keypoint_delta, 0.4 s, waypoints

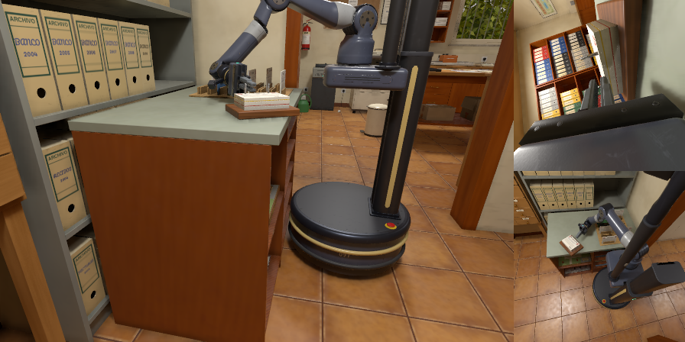R -16 112 1030, 56 16 -81, -9 99 13, 8. Base. Camera 968, 1 38 93, 100 -1 0

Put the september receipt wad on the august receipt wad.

R530446547532565535491606563 B500500500
